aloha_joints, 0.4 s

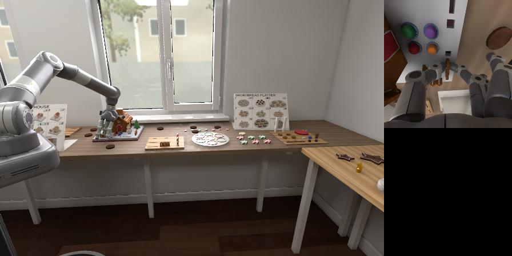R joints -57 59 -40 77 25 84 116, 546 391 51, -23 10 -97, -68 -72 9, 3, tips 0 -14 176, 30 95 176, 0 12 178, -30 95 176. Torso joints 764. Base. Camera 15 -875 505, 70 64 -32, 67 -74 -1
[-0.999, 1.036, -0.699, 1.346, 0.435, 1.464, 2.019, 0.02, 0.000, -0.014, 0.176, 0.030, 0.095, 0.176, 0.000, 0.012, 0.178, -0.030, 0.095, 0.176, 0.764, 0.000, 0.000, 0.000]

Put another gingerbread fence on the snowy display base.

[-0.999, 1.037, -0.699, 1.346, 0.436, 1.464, 2.019, 0.08, 0.000, -0.020, 0.176, 0.030, 0.097, 0.175, 0.000, 0.017, 0.178, -0.030, 0.098, 0.175, 0.764, 0.000, 0.000, 0.000]
